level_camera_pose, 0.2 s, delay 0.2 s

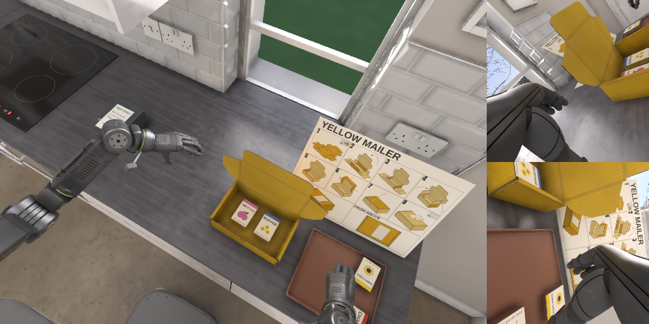R 280 727 52, 50 87 -3, 7 0 100, 81, tips 12 -8 104, 18 86 105, 3 86 106, -11 86 102, -23 85 87. L -143 709 414, 34 94 7, -92 34 -18, 81, tips 13 10 103, 18 -88 105, 4 -89 105, -10 -90 102, -24 -88 85. Base. Camera 844, 5 87 49, 100 -5 0
R570682263550587497507500600081t500500500i500500500m500500500r500500500l500500500 L464677354534594507408534482081t500500500i500500500m500500500r500500500l500500500 B500500500

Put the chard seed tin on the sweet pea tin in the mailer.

R579682254546587480540501592080t500501500 Li500499499m500500499
